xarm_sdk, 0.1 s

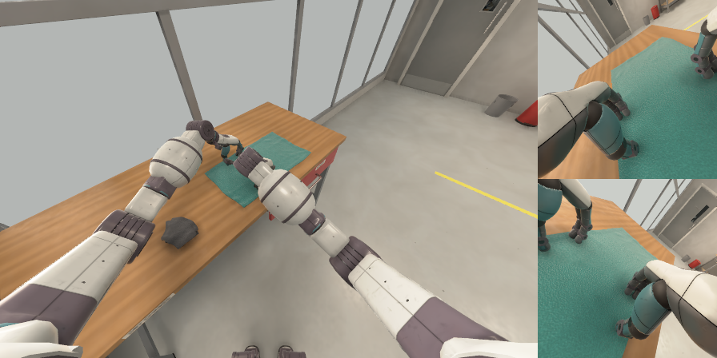R 708 29 862, 0 0 -100, 88 -47 0, 60, tips 21 18 153, 30 98 155, 6 98 154. L 864 187 863, 1 -1 -100, -78 63 -1, 60, tips 21 -18 153, 30 -98 155, 6 -98 154. Base. Head 0 49. Camera 157 0 1500, 66 0 -75, 0 -100 0
right.set_servo_cartesian([707.9, 29.1, 862.2, -179.9, 0.2, 62.1])
right.set_gripper_position(426)
right.move_thumb(21.4, 17.9, 153.0)
right.move_index(29.8, 97.7, 154.5)
right.move_middle(5.7, 98.0, 154.1)
left.set_servo_cartesian([863.7, 187.3, 863.1, -179.4, -0.3, -128.8])
left.set_gripper_position(426)
left.move_thumb(21.3, -18.0, 153.3)
left.move_index(30.0, -97.8, 154.5)
left.move_middle(5.9, -98.3, 154.4)
base.move(0.0, 0.0, 0.0)
head.move(0.0, 48.7)

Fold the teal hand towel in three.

right.set_servo_cartesian([706.9, 29.0, 857.3, -179.8, 0.2, 62.1])
right.set_gripper_position(425)
right.move_thumb(21.5, 18.6, 153.0)
right.move_index(29.9, 97.2, 154.6)
right.move_middle(5.8, 97.3, 154.2)
left.set_servo_cartesian([863.7, 187.3, 858.0, -179.4, -0.2, -128.8])
left.set_gripper_position(428)
left.move_thumb(21.4, -17.8, 153.3)
left.move_index(30.0, -98.0, 154.6)
left.move_middle(5.9, -98.4, 154.4)
